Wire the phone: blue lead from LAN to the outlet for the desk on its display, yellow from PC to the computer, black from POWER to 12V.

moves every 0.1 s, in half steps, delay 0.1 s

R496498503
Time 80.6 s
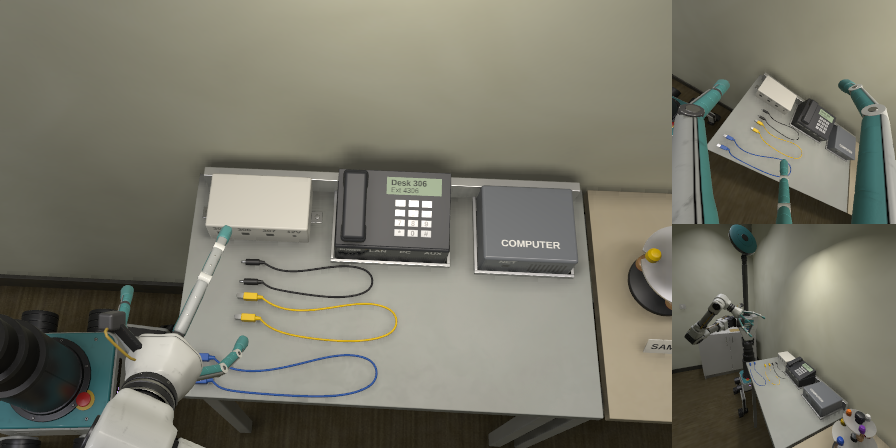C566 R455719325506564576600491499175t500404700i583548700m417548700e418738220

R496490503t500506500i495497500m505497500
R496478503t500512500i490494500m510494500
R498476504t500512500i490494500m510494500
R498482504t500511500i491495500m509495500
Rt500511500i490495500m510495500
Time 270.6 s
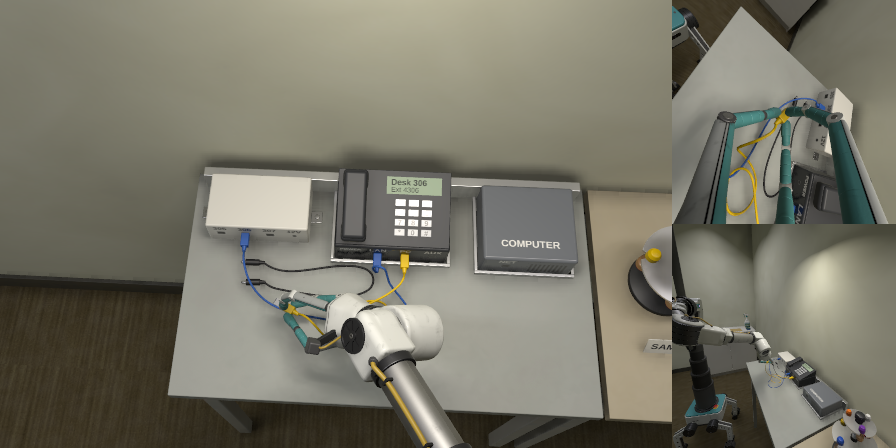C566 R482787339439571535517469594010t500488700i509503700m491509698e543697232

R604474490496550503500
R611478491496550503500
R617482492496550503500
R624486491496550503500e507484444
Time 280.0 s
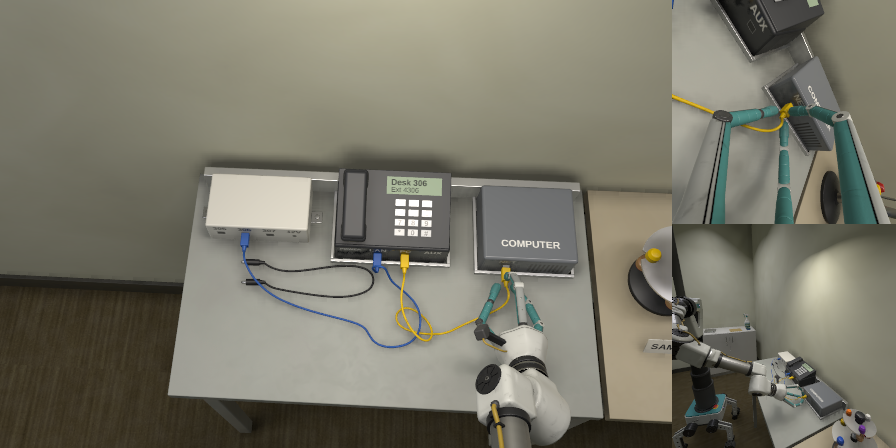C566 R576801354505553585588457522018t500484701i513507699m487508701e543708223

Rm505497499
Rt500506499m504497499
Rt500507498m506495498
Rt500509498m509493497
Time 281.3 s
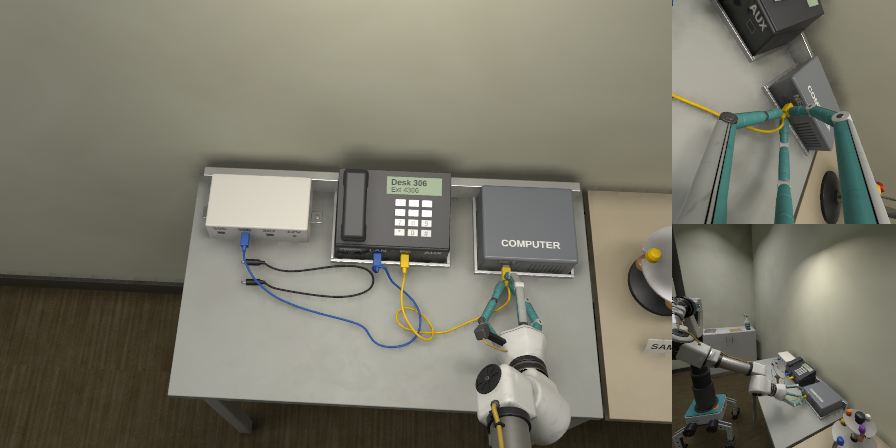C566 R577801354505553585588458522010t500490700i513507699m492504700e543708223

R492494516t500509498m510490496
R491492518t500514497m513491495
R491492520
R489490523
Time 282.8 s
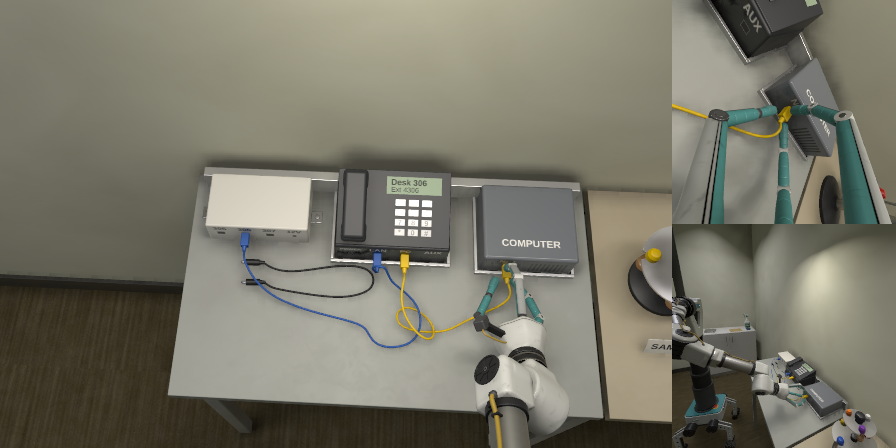C566 R576801358504553585588458522030t500477699i517510699m482510699e542709226

Rt500504500m502499500
Rm504498501
R492494498
hold
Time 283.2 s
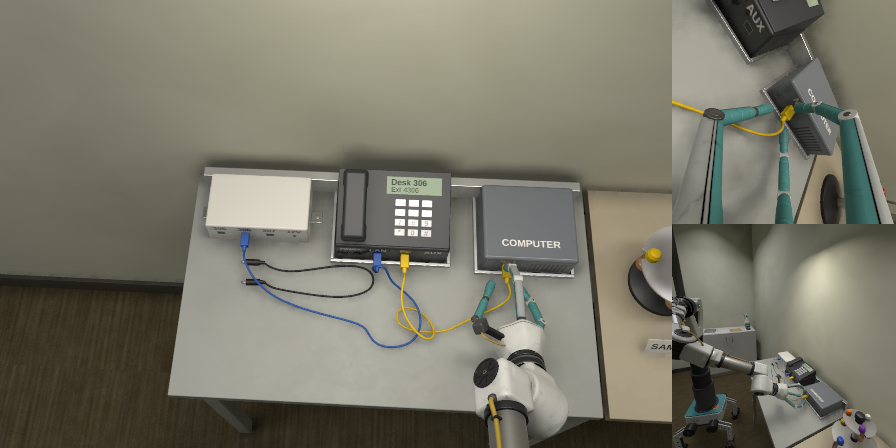C566 R576801357505553585588457522037t500475699i521512699m477513699e542709225

Rm501499500
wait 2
R492486498
R493478497
R493464492
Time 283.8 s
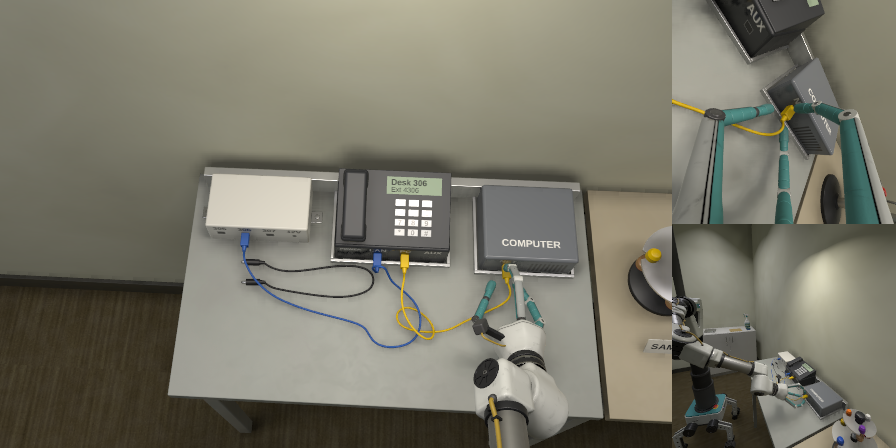C566 R576801356505553585588458522036t500476699i521512699m479512700e543709225

R491450487
R485434480495490496500
R475422473489478490500e516446466
R458422471485466486500e514448462
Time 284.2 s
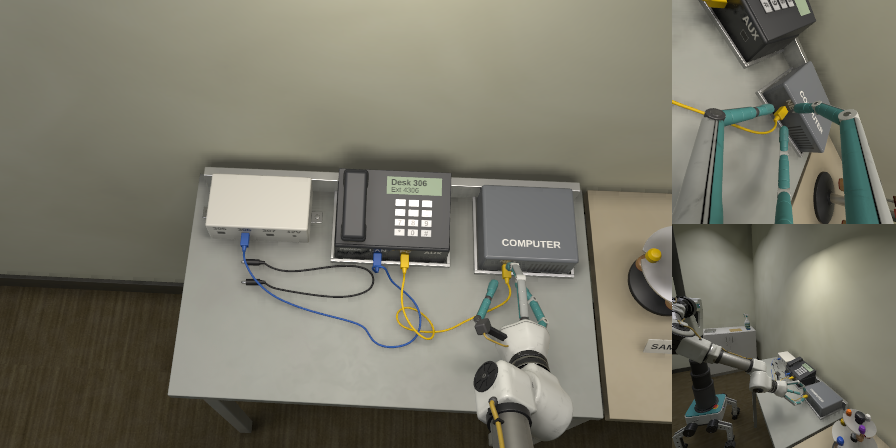C566 R576795355504553584587457523036t500476699i521512699m479512700e545701223

R440426472481460484500e511454463
R423436476480458482500e508458470
R413444478480456482500
R402454482480456482500
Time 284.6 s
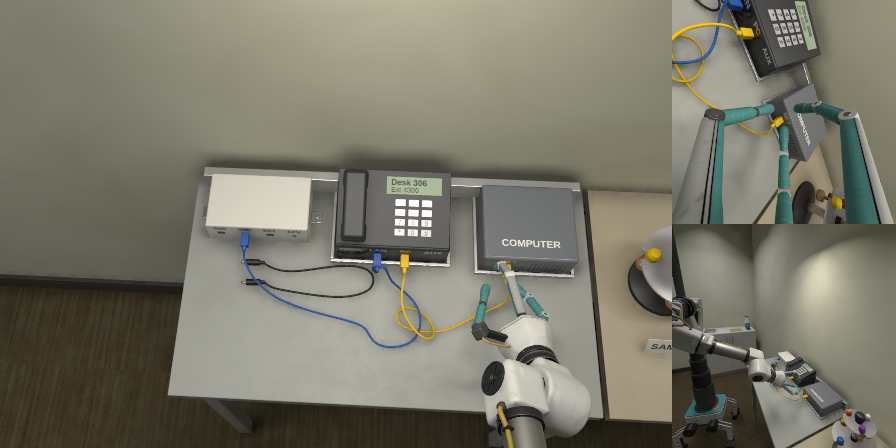C566 R568784350492561579577453544036t500476699i521512699m479512700e547692217

R396462486480456482500
R390468489480456482500
R386474492480456482500
R385480494479458483500e497480534
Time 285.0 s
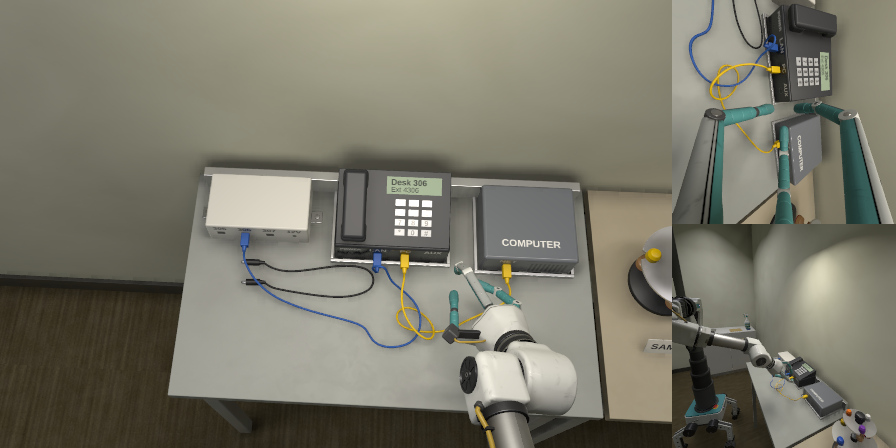C566 R551778347481571568557452566036t500476699i521512699m479512700e547688215

R387482499479458483500
R387488504478456481500
R387492508480456482500
R386496512480456482500
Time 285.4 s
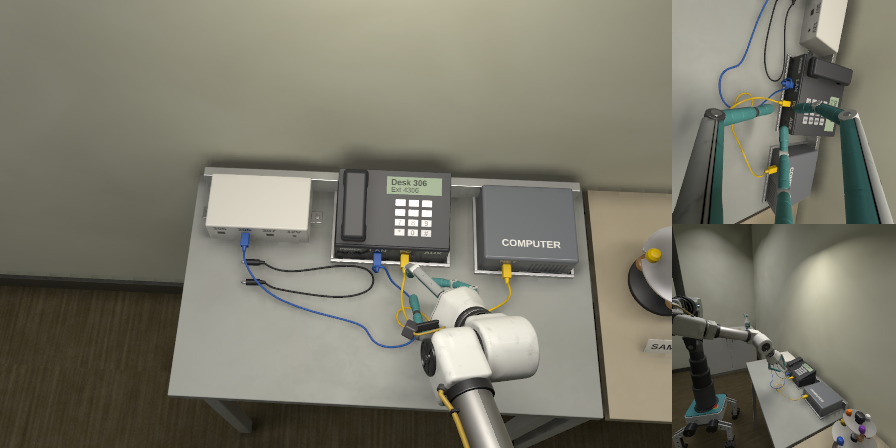C566 R532776346474580553535456583036t500476699i521512699m479512700e546685221

R388500515480456482500
R389506520480456482500
R389510524480458482500e465482605
R388514526480458482500e456480614
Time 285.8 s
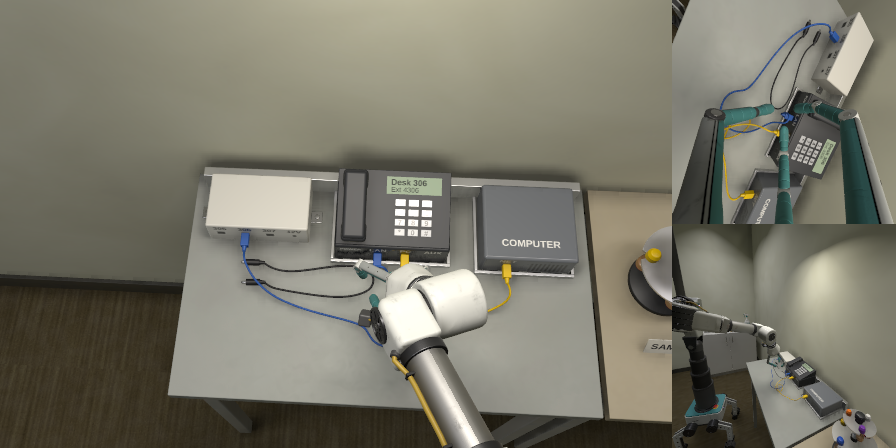C566 R514777347471589537508464593036t500476699i521512699m479512700e544683234

R389518529480458482500
R388522531478456481500
R385526531480456482500
R383532531479458483500e419510619
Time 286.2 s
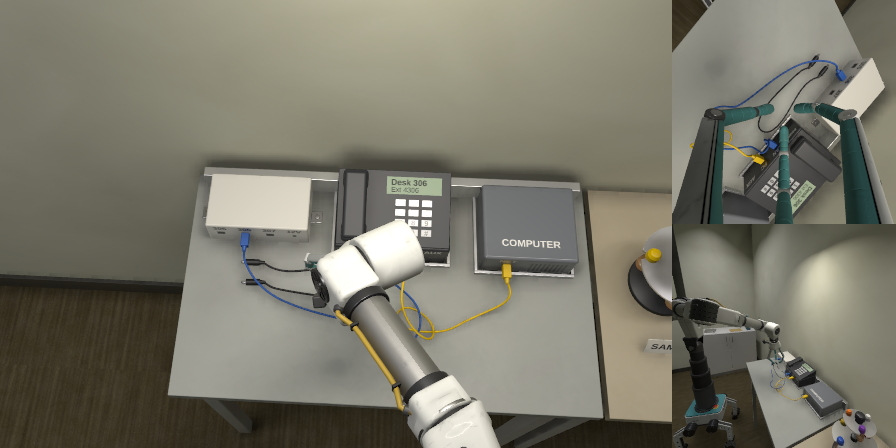C566 R496781351474595519481476595036t500476699i521512699m479512700e535680253

R385540527483462485500e412512613
R398542522486470487500e420518593
R417542516491480491500e437524567
R448532506
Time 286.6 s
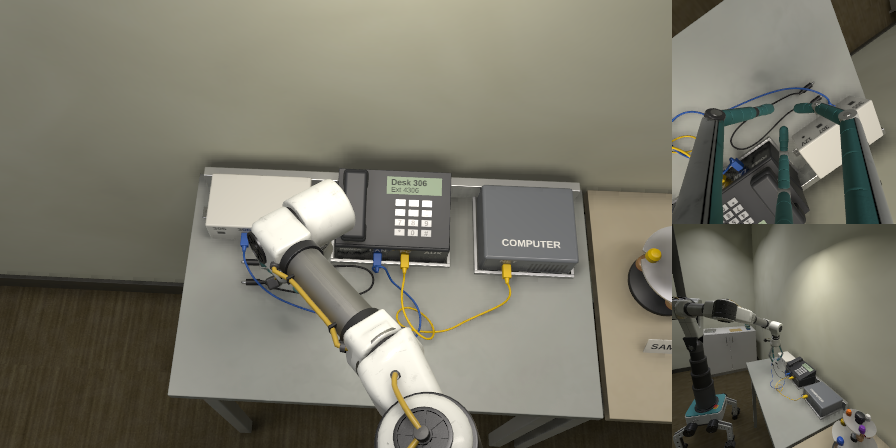C566 R478787355480598504459488590036t500476699i521512699m479512700e522682272

R474516503499496497500
hold
R496498498
hold
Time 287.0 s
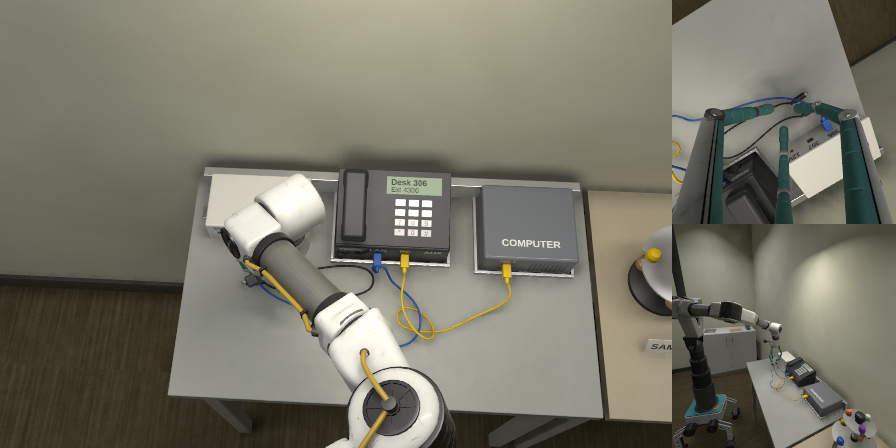C566 R472792356482598501455491589036t500476699i521512699m479512700e517684276

hold
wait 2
R501500498
R504500497
hold
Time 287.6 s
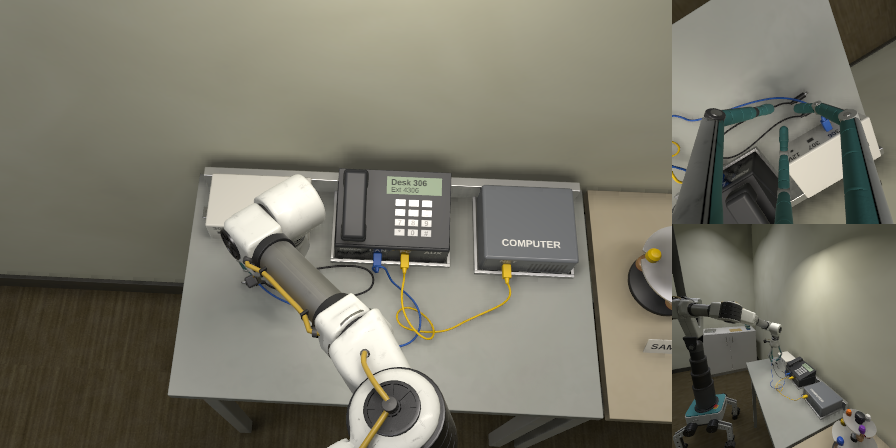C566 R472792356482598501455491589036t500476699i521512699m479512700e517684276

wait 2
R496498498
hold
Rt500506500i494497500m506497500
Rt500509500i479488492m508496500
Ri479488492
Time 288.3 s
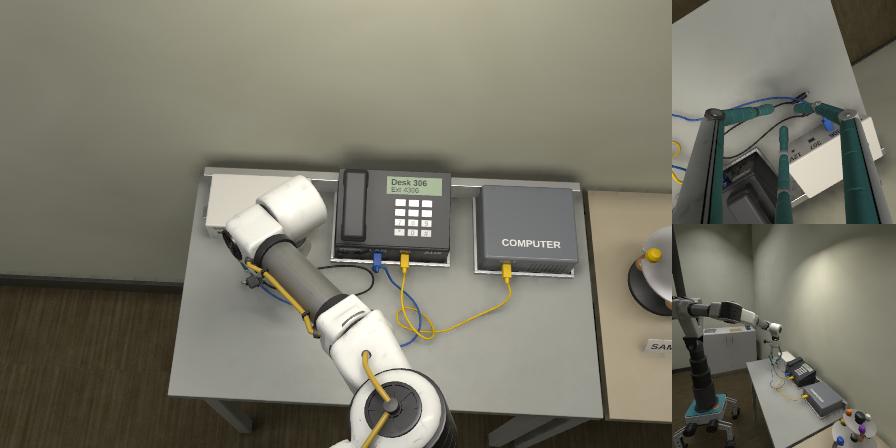C566 R473792356482598501455491589033t500477699i520511699m480511700e517684276

Ri479488491
Ri480489489
Ri481489488
Ri483490487
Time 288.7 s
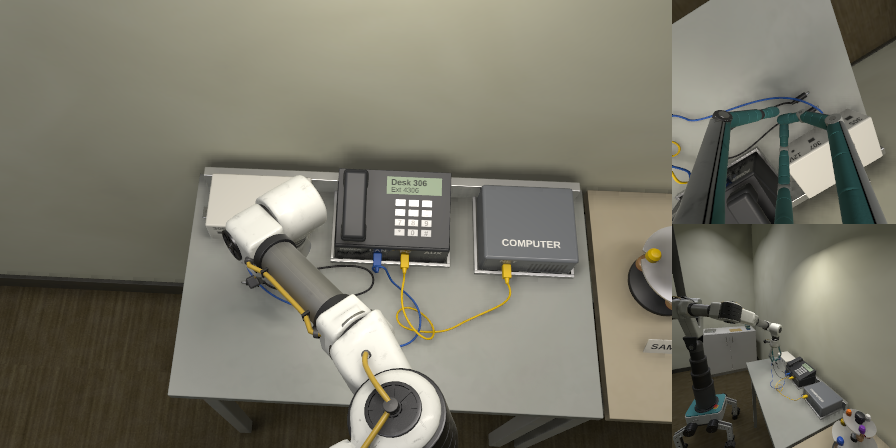C566 R473792356482598501455491589014t500485699i492495688m487508700e517684276

Ri489493489
Ri493496490
Ri495497492
Ri496498492
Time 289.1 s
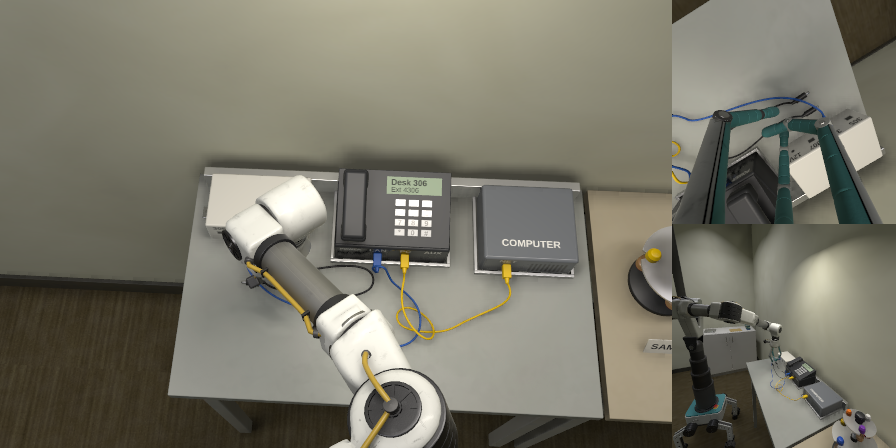C566 R473792356482598501455491589028t500485699i474485672m487508700e517684276

Ri497498492
Ri497499492
Ri498499492
Ri498499492
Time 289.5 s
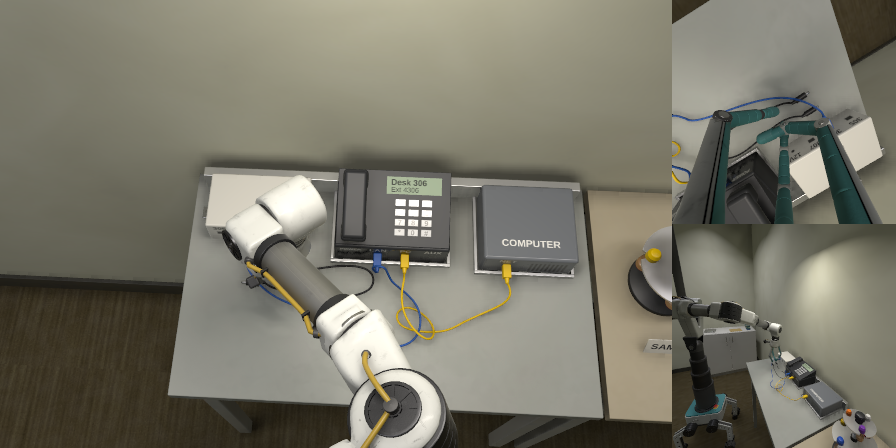C566 R473792356482598501455491589031t500485699i470482662m487508700e517684276

R496504500500498496500i499499496
R488522506500496487500i499499496
R480540510500494478500i499500497
R473556514498494472500
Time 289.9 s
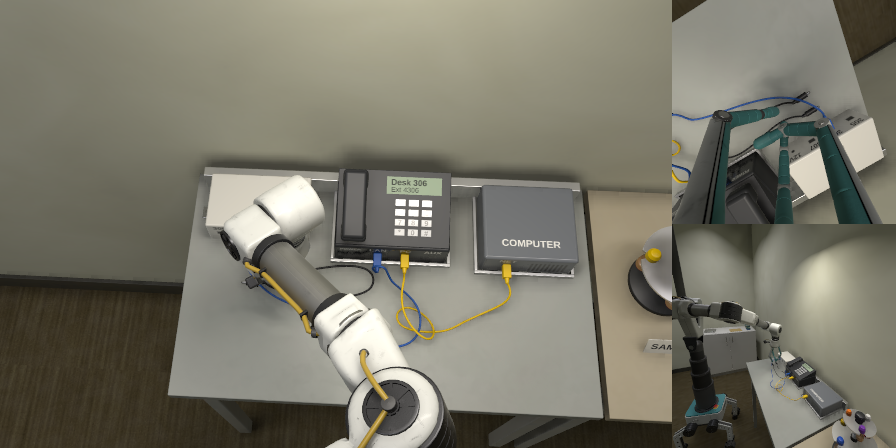C566 R473793356485599501454492588033t500485699i468481654m487508700e516685277

R470562512500496473500e436524549
R467560509500496482500
R465548503
R466534501
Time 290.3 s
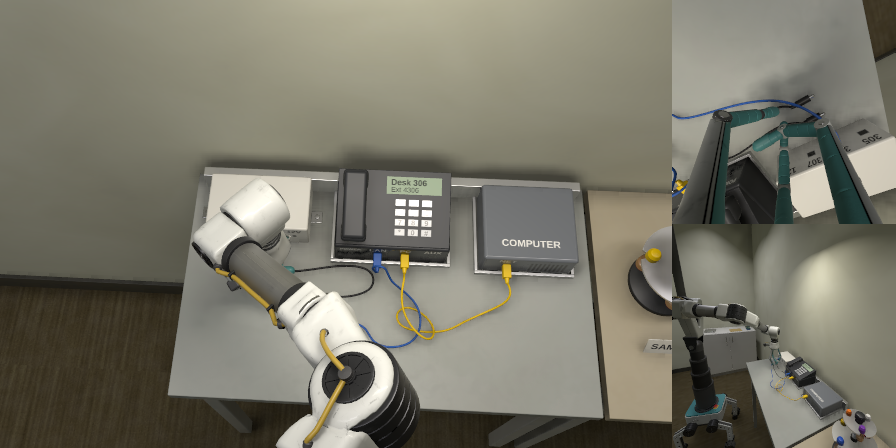C566 R469803358498600499451500587033t500485699i467481652m487508700e506688285

R470522497501500498500
hold
hold
hold
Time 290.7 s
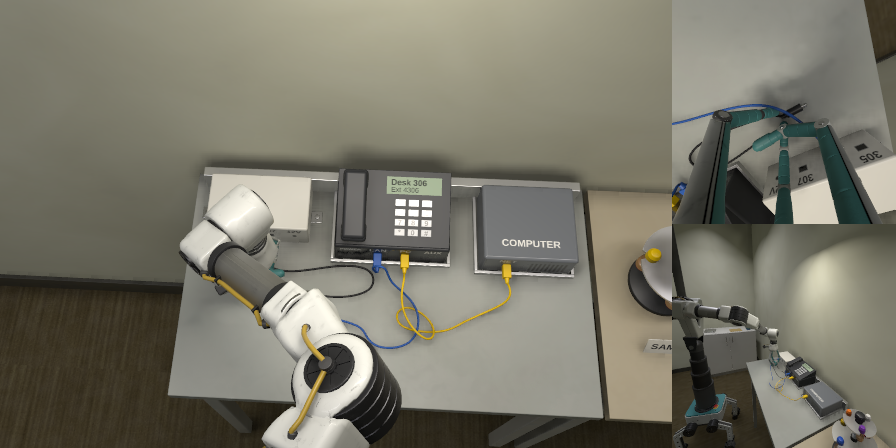C566 R465808358500600500450500587033t500485699i467481652m487508700e503691287

hold
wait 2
Rt500504501m505498500
Rm504498501
Rt500505500
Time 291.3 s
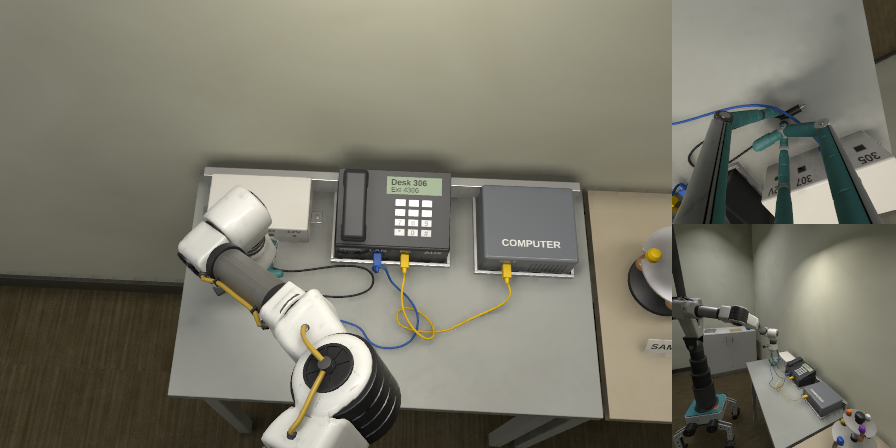C566 R465808358500600500450500587030t500487700i467481652m489507700e503691287

Rt500505500m502499501
Rt500506500
hold
Rt500505498
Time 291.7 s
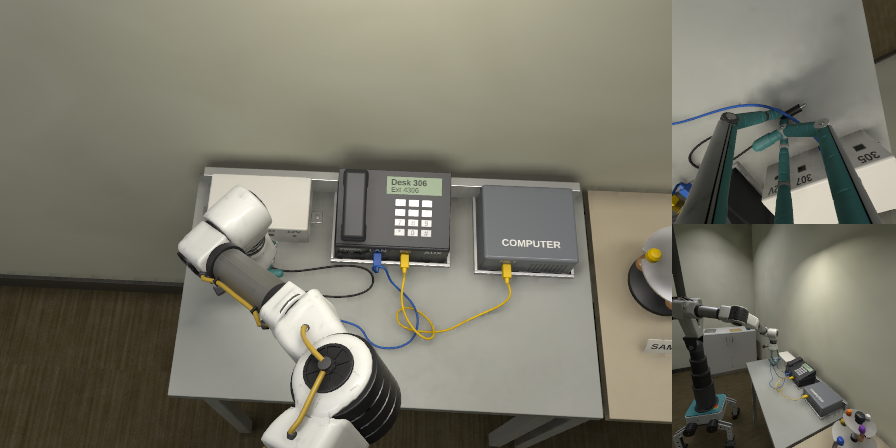C566 R465808358500600500450500587025t500492701i467481652m490506701e503691287

Rt500506497
hold
Rt500505497
hold
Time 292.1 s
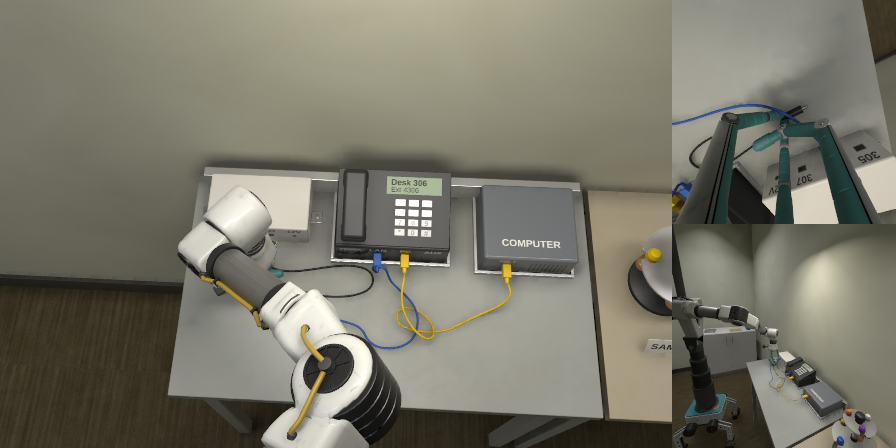C566 R465808358500600500450500587024t500494699i467481652m491507701e503691287

Rt500504498
Rt500504500
hold
hold
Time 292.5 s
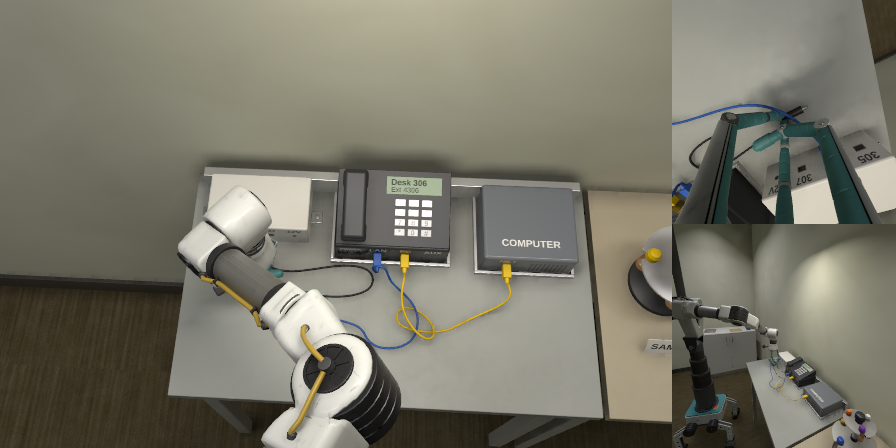C566 R465808358500600500450500587024t500494699i467481652m490507701e503691287

R496498498
hold
hold
R506498501500504500500
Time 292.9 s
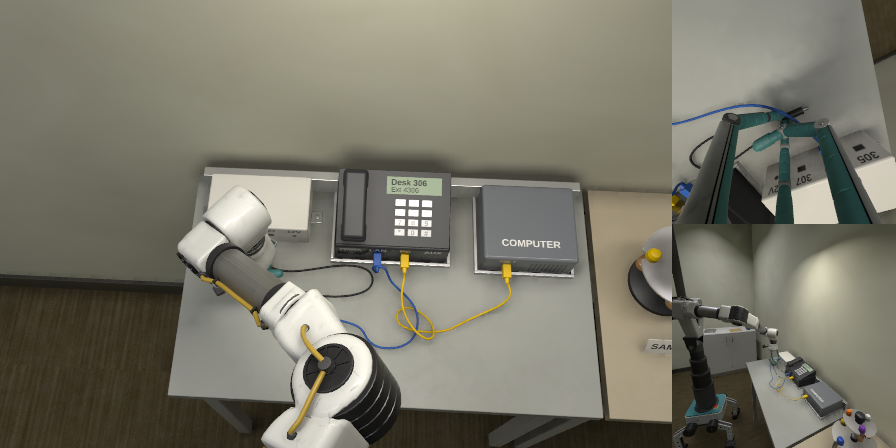C566 R464808358500600500450500587024t500495699i467481652m490507701e503691287

R521498501500512500500
R539498501500524500500t500498500
R556498498500534500500t500496500
R563498493500540500500t500496500e527496482
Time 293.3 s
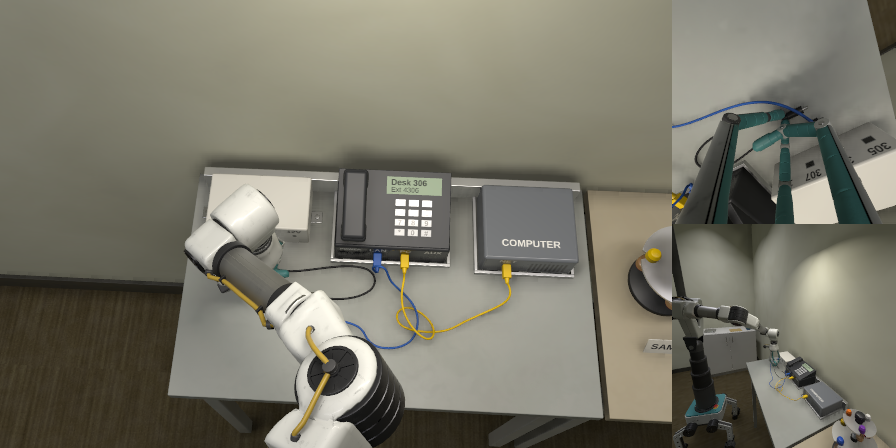C566 R468808359500600500457500590025t500494699i467481652m490507701e504691286

R559498488500540500500
R545498488500532500500t500501500
R524498492t500504500m501499500
Rm502499500
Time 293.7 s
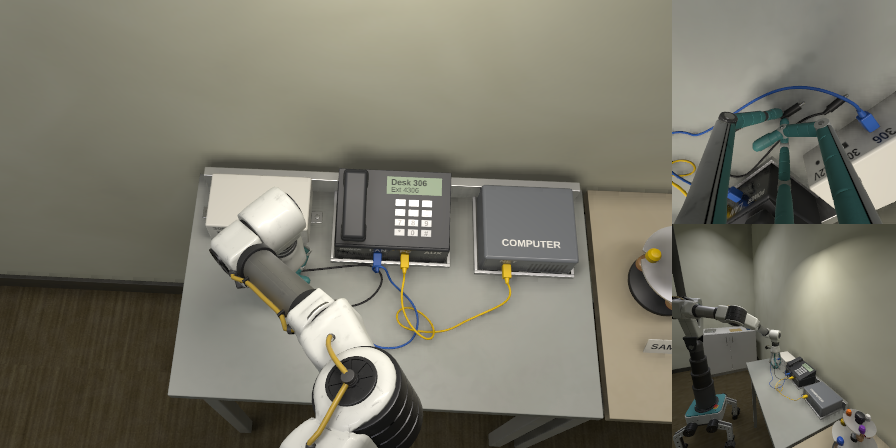C566 R478808357500600500477500597026t500491700i467481652m491506701e508690283

Rt500505500
Rt500505500
Rt500505499
Rt500496499m495503500
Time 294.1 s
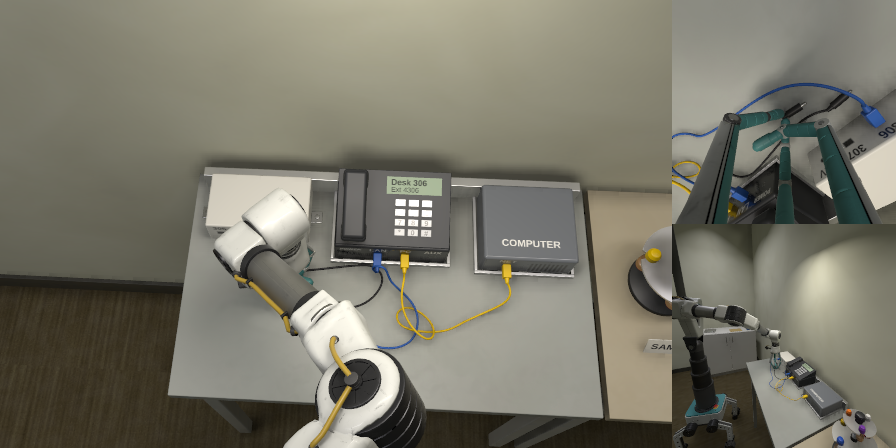C566 R479808357500600500479500598024t500494701i467481652m492508701e509690283

Rt500496499
Rt500497499m495501499
Rt500495500m494502500
Rt500493500
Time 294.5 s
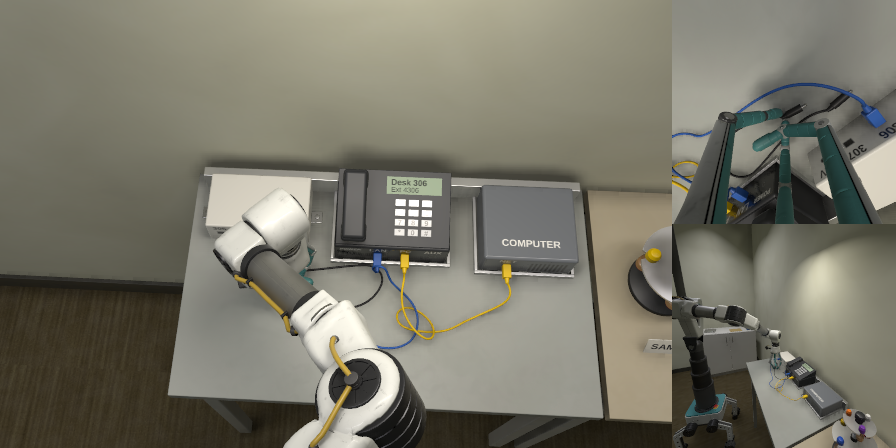C566 R479808357500600500479500598029t500490699i467481652m487509701e509690283

Rt500493501m500501501
Rt500496501m504499501
Rm505500501
Rm505500501
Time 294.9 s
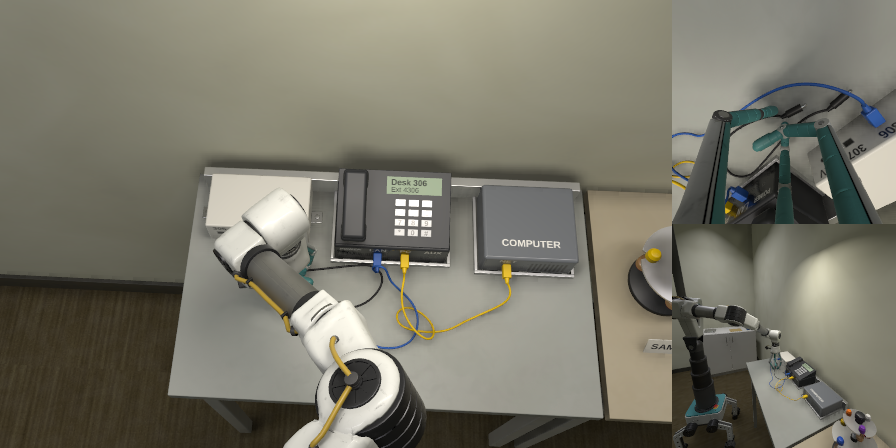C566 R479808357500600500479500598035t500483700i467481652m487510701e509690283

Rm505500501
Rm503500500
Rm501500500
Rm497500499
Rm495500499
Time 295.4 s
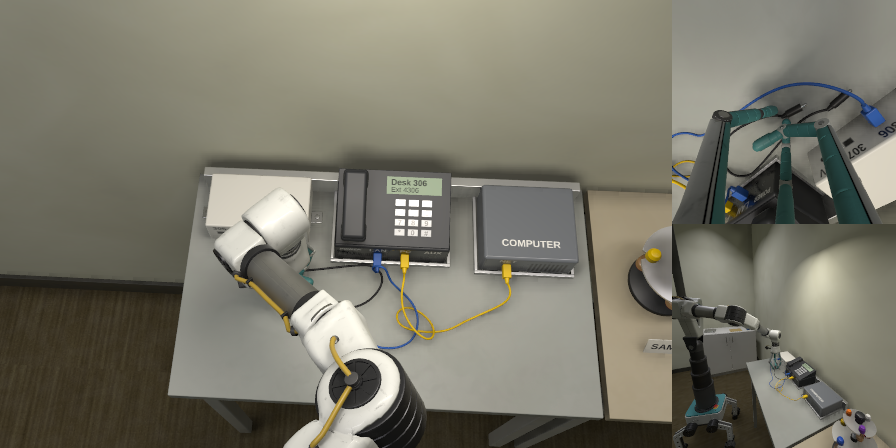C566 R479808357500600500479500598033t500482701i467481652m491509702e509690283

Rm494499499
Rm493500500
R499496497m495501501
R498486499m498502502
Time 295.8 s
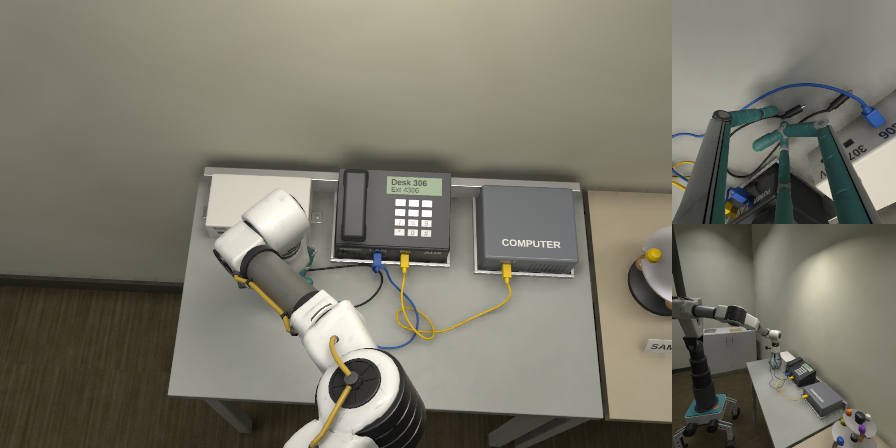C566 R478808357500600500479500598035t500482701i467481652m486508700e509690283

R501472498m504502501
R506456496504502506500m504501500
R512450494505502513500t500500499m502499498
R512460494505502513500m498498498
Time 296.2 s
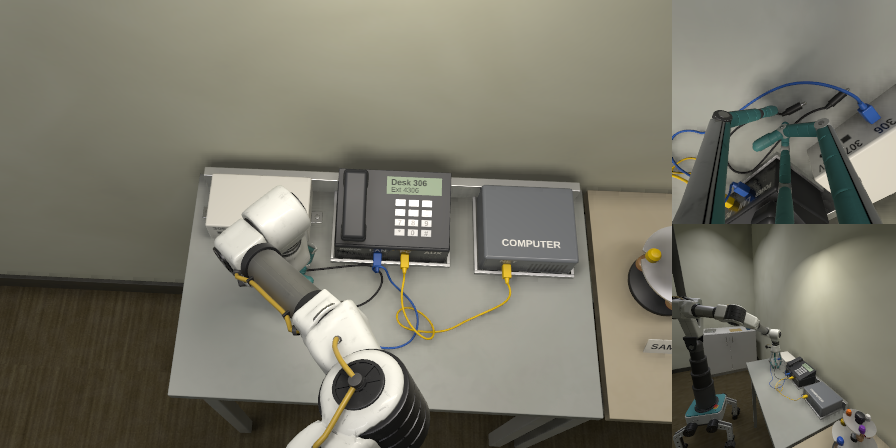C566 R479805357499600500479500598036t500482701i467481652m487511702e511688282

hold
hold
hold
hold
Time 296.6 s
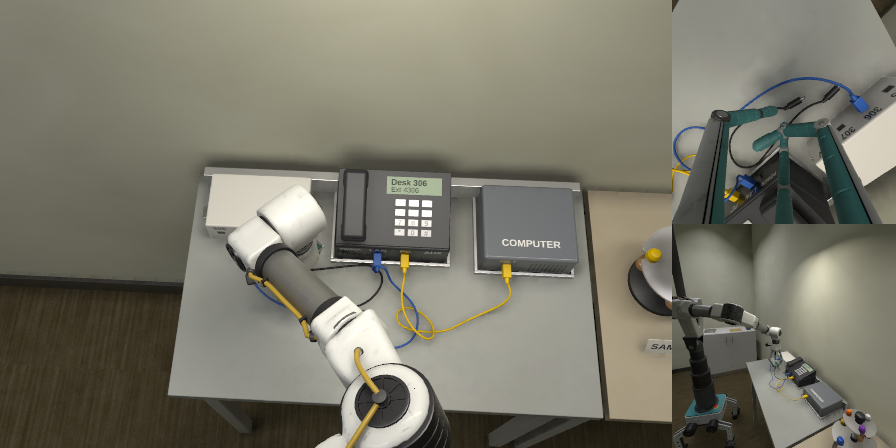C566 R480800357493600502480496598036t500482700i467481652m485509700e515686278

R499496497
Rt500502500i506503508m502499500
hold
Ri506503507
Ri506503507
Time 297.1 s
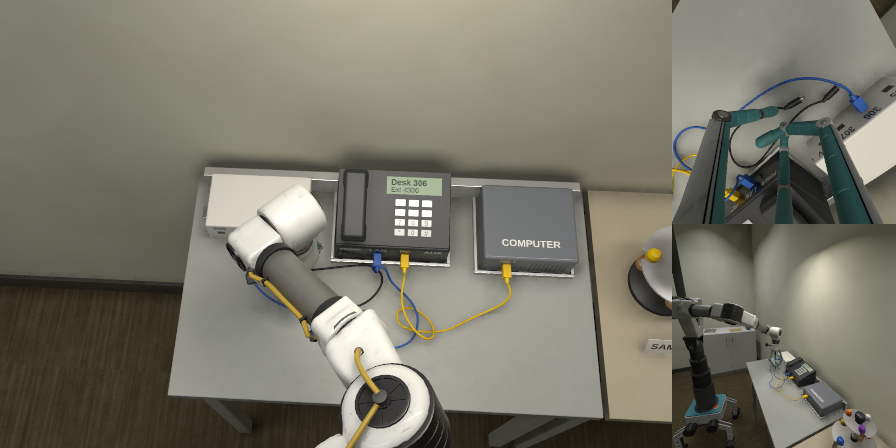C566 R480800357493600502480496598031t500484700i471484658m486508700e515686278

Ri507504507
Ri507504507
Ri507504507
Ri507504506
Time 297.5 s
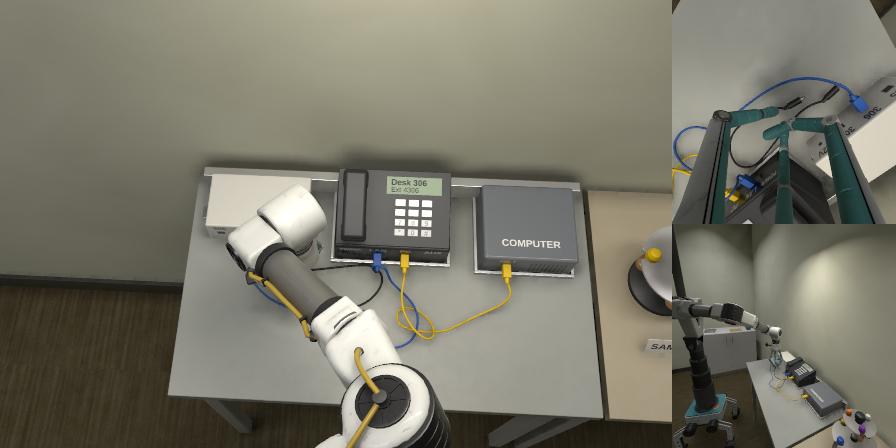C566 R480800357493600502480496598024t500484700i479488666m487508700e515686278

Ri507504506
Ri508504506
Ri508504506
Ri508505506
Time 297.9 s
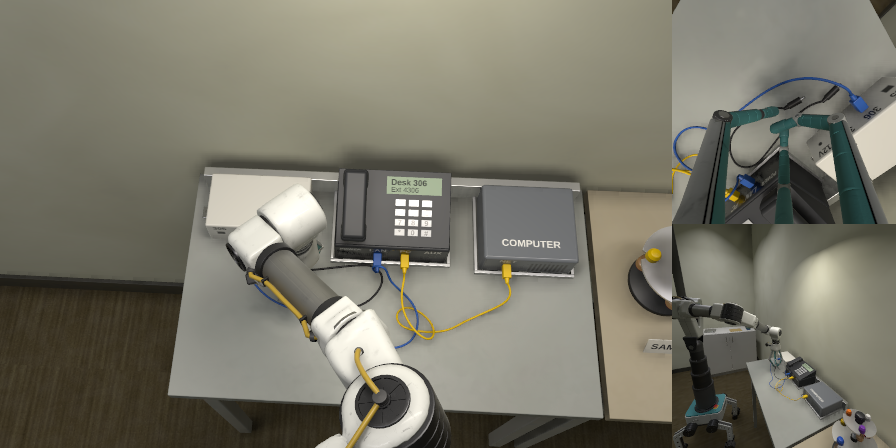C566 R480800357493600502480496598017t500484700i488493674m487508700e515686278

Ri508505505
Ri508505505
Ri496498501
Ri509505505
